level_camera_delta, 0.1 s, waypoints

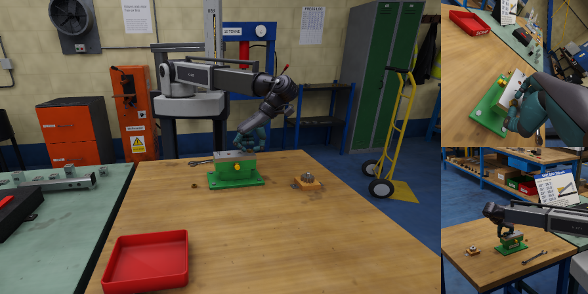R 88 299 729, -1 100 0, -99 -1 -13, 6, tips 18 30 104, 18 65 105, 6 36 87, -9 32 78, -18 32 70. Base. Camera 394, -1 36 93, 100 2 0

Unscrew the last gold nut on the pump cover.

R500502500500500500494t500505500i501496500m500500500r500500500l500500501 B500500500
